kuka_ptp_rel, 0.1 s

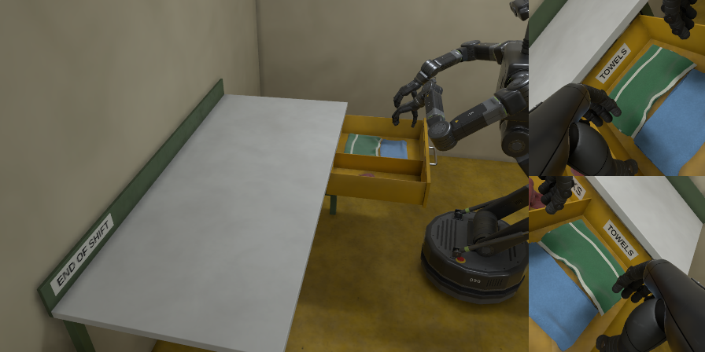R joints 64 58 -77 115 49 -57 40, 465 -198 872, -1 -1 -100, 92 40 -1, 59, tips 14 10 125, 21 84 126, 4 84 125, -13 85 122, -28 87 109. L joints 56 19 -70 109 25 -89 63, 447 -11 873, -1 0 -100, -98 21 1, 60, tips 15 -9 124, 21 -84 125, 4 -84 125, -12 -85 122, -27 -86 109. Torso joints 302. Base. Camera 347 2075 1932, 32 -77 -56, -94 -35 -5

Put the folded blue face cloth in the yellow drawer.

R: PTP_REL {A1 0.32, A2 0.10, A3 0.26, A4 0.25, A5 0.46, A6 -0.43, A7 -0.12}
R: GRIP(59.7)
L: PTP_REL {A1 0.40, A2 -0.16, A3 0.41, A4 0.13, A5 0.46, A6 -0.56, A7 -0.18}
L: GRIP(59.8)
